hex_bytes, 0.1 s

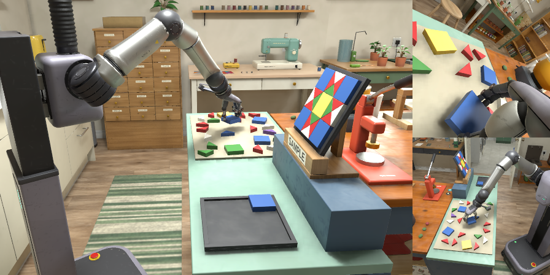R 100 407 1293, 0 100 0, 80 0 61, 53, tips 13 6 105, 20 72 105, 5 72 105, -8 34 51. Base. Camera 1269, 0 36 93, 100 0 0

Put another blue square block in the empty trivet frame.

7287217477FB7FF82287D800800800800800800800800800800800800800800800
